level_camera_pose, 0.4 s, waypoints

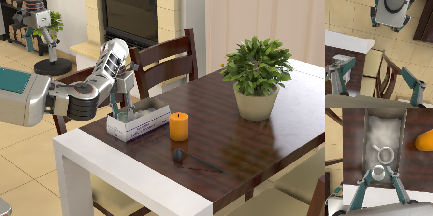R -172 894 1793, 5 99 9, 87 0 -49, 52. L -465 681 1877, 0 100 0, -69 0 73, 144. Camera 967, -1 43 90, 100 3 0
R457724698505599509587500451052 L384670719500600500431500573144

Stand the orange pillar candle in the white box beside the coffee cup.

R459710698505599510587500451052
